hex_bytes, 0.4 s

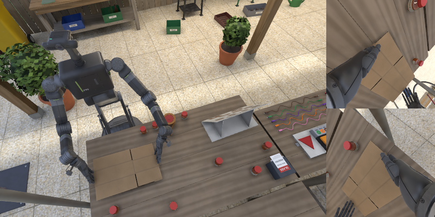R -484 1153 248, 89 45 7, -36 80 -49, 31, tips 56 104 74, 27 143 97, 4 157 98, -18 149 93, -40 123 85. L -159 1172 351, -85 21 -48, -37 -89 26, 31, tips 55 -104 74, 27 -144 97, 5 -156 99, -17 -148 94, -39 -121 88. Base. Camera 1281, -4 84 54, 100 5 0

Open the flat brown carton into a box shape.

8C465B79E800800800B1C8008008008008008008008097F08007E581D800800800805808815800800800B468008008008008008007F581A81A7F980A812800800800800800800
